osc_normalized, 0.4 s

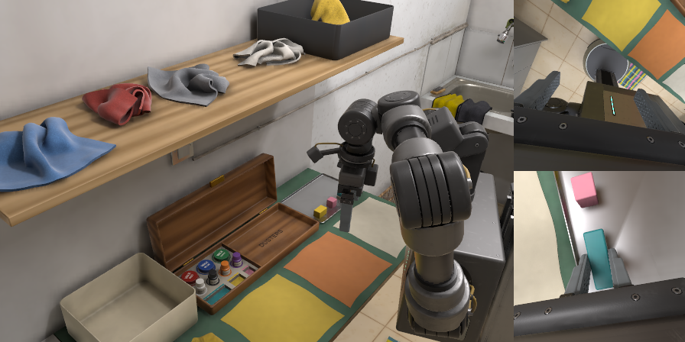R 372 -575 34, 14 35 -93, 93 -38 0, 27. L 274 156 455, 0 0 -100, 1 -100 0, 110. Base. Camera 188 1019 1060, 28 -81 -52, -94 -33 0

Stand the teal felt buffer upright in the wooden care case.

[0.009, 0.013, 0.169, 0.000, 0.000, 0.000, 0.61, 0.000, 0.000, 0.000, 0.000, 0.000, 0.000, -1.00, 0.000, 0.000, 0.000]
